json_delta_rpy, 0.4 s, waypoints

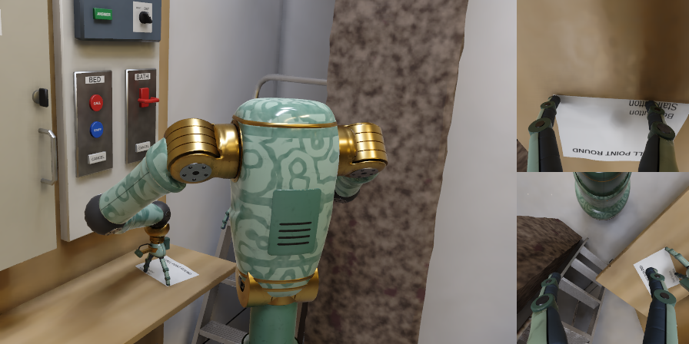R 316 -15 970, 0 0 -100, 0 100 0, 83, tips 0 -50 96, 0 49 97. L 388 189 809, 0 0 -100, 87 49 0, 83, tips 0 50 96, 0 -49 97. Camera -884 333 1445, 92 -29 -26, -29 -96 6

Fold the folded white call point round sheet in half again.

{"right": {"position": {"x": 0.2, "y": 0.4, "z": -0.1}}, "left": {"position": {"x": 11.4, "y": 1.8, "z": 21.3}, "rotation": {"roll": 0.0, "pitch": 0.1, "yaw": 0.0}, "thumb": {"thumb_x": 0.0, "thumb_y": -0.7, "thumb_z": 0.3}, "index": {"index_x": 0.0, "index_y": -0.1, "index_z": 0.0}}}
